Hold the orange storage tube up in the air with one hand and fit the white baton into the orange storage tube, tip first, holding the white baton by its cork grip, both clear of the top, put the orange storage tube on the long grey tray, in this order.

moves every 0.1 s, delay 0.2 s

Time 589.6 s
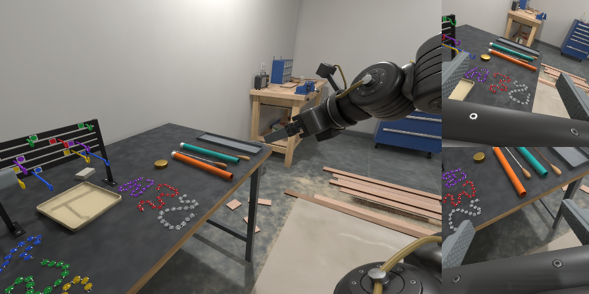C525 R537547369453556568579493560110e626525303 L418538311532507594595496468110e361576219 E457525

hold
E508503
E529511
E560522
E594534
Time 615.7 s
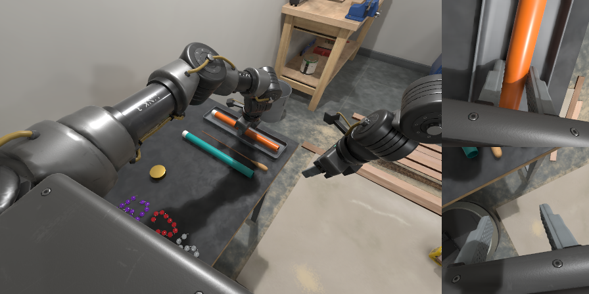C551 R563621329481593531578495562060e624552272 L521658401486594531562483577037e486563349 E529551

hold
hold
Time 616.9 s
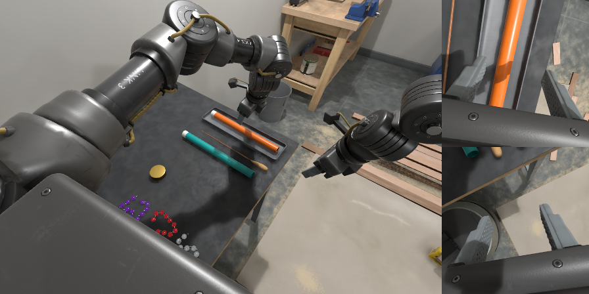C551 R563621329481593531578495562060e624552272 L522634397487594532562483577070e482545352 E529551

hold
hold
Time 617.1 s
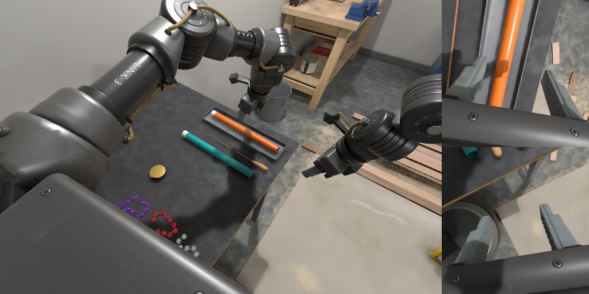C551 R563621329481593531578495562060e624552272 L523630396486594531562483577070e481542352 E529551

L499500500
hold
hold
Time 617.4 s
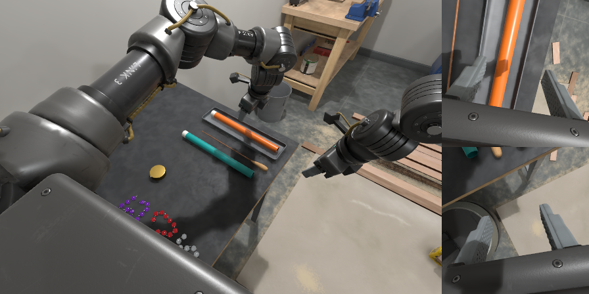C551 R563621329481593531578495562060e624552272 L523630396486594531562484577070e482542351 E529551

hold
hold
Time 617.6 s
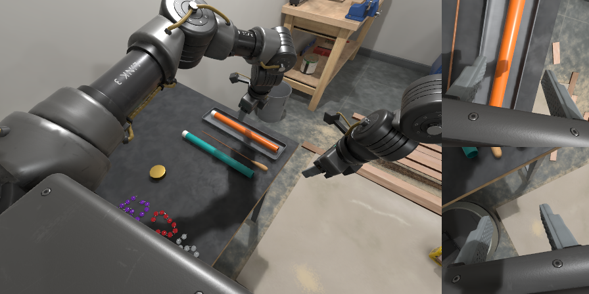C551 R563621329481593531578495562060e624552272 L523630396486594531562484577070e482542352 E529551

hold
hold
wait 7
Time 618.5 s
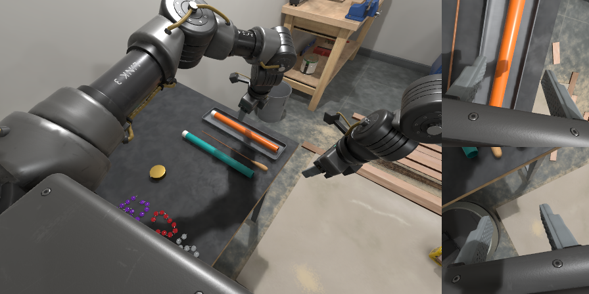C551 R563621329481593531578495562060e624552272 L523630396486594531562484577070e482542352 E529551

done
